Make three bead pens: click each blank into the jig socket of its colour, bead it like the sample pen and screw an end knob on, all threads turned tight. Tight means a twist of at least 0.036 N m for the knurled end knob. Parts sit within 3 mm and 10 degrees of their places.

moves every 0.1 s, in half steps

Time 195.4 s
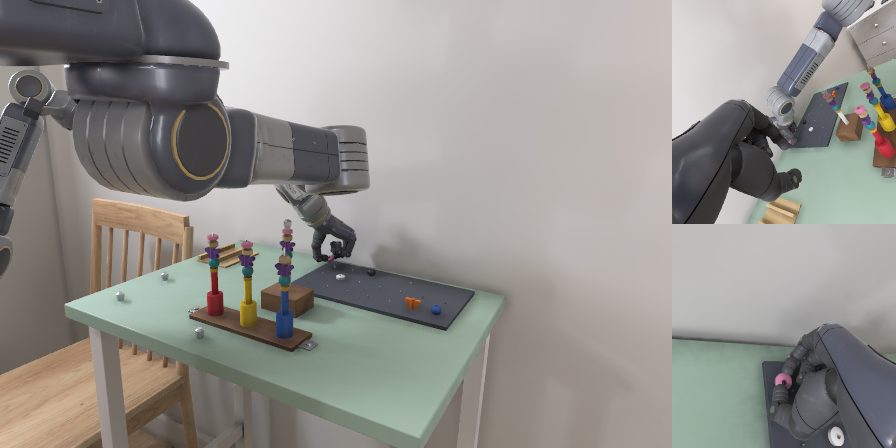C514 R499591516493599516586498552004t518532607i518558607m507544568r490540560l479539554e499521420 L414536476544590504410544492014t515473625i515432626m506456574r490460566l478461560e346569448

R494454469500496500500t499500498i500498499m500500497l500501498e536468480
R490438447501496502500m500500497r500501498l500501499e555454465
R485426427500494500500m500500499l500501500e564448452
R482416418500492500500t499502498r500501499e563446448
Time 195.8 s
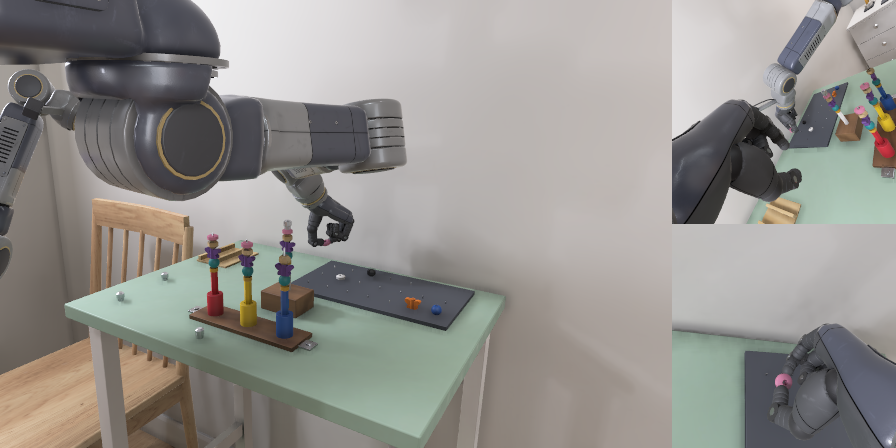C514 R496578504493598516583497555005t518531606i518558607m507544565r490541558l479541553e510512413 L414536476544590504410544493014t515473625i515432626m506456574r490460566l478461560e346569448

R481412412498492501500t500503498m500501499r499501499l500501500e553442444
R481412412498492501500i501497499l500501499e547442442
R480418408499492502500t500503498i501496498m500501498r500501498e543448437
R480422404498490501500t500504498i501495498l500500499e538452434
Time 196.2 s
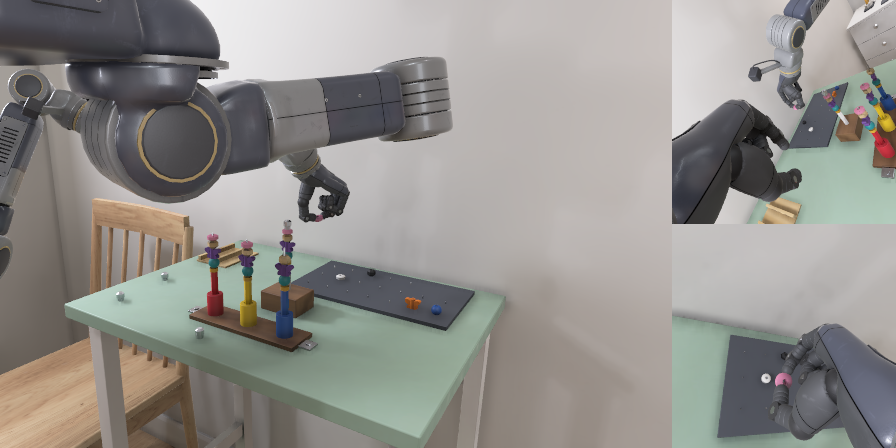C514 R492559485491598516580497560005t518532606i519558607m507545564r490542557l478542552e521500400 L414536476544590504410544493014t515473625i515432626m506456574r490460566l478461560e346569448

R478436396498490501500l500500499e533456431
R474452389498490501500m500500499e530462428
R473470383498492501500e526472429
R472488379498492501500
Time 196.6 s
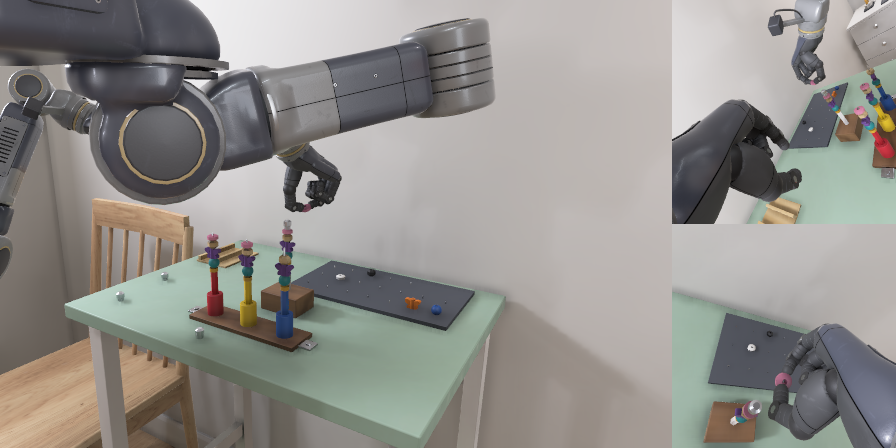C514 R486550461491598515576497565004t518532607i519558607m507545563r490543556l478542551e527491384 L414536475544590504410544493014t515473625i515432626m506456574r490460566l478461560e346569448

R474502379499492502500e528524428
R474512381499492502500
R475514393498492501500
R479512413498492501500
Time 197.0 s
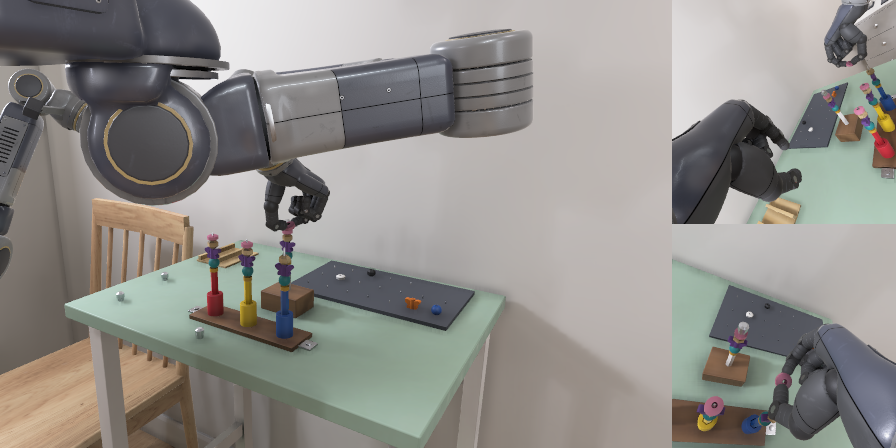C514 R482552439490598515572497569004t518532607i519558607m507545563r490543556l478542551e532495369 L414536475544590504410544493014t515473625i515432626m506456574r490460566l478461560e346569448

R485508444
R493504475
Rt499502497i500496499
Rt499500498i500498500
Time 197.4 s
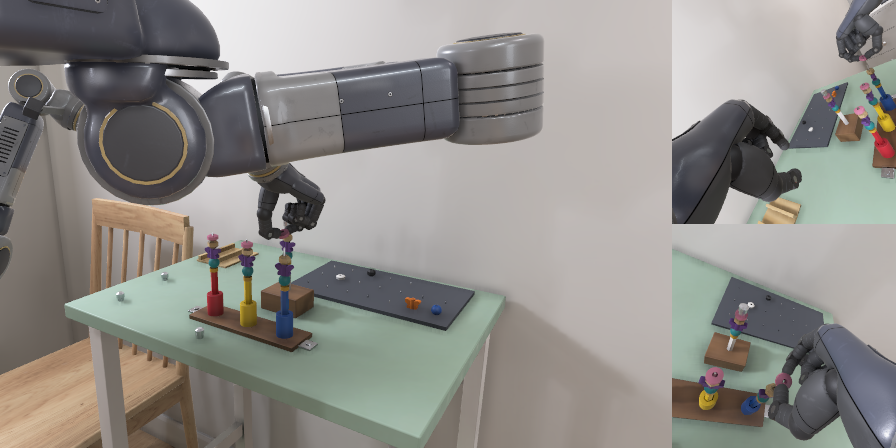C514 R480553432489598514571498570005t518532607i518558607m507545563r490543556l478542551e533496365 L414536476544590504410544493014t515473625i515432626m506456574r490460566l478461560e346569448

Ri500499500m500499502r500500501l501500501
R499504498491500505500m500499503r500500502l501499502
R504514499475500515500r500499502e502502493
R504520501470500520500m500500502r500499502e501508496
